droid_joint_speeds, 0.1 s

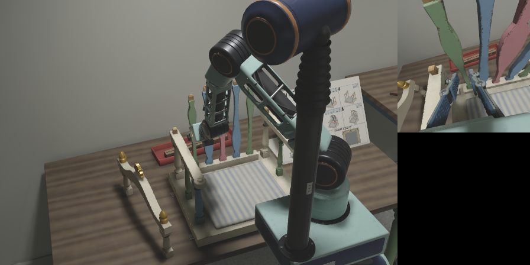R joints -46 40 -23 124 24 -29 8, 598 172 201, 78 0 -62, 0 -100 0, 29. Torso joints 396. Base. Camera -757 575 1169, 79 -24 -56, -32 -95 -5

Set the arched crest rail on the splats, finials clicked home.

[-0.46, -0.57, -0.53, 0.02, 0.33, 0.95, -0.48, 0.79, 0.000, 0.000, 0.000, 0.00]
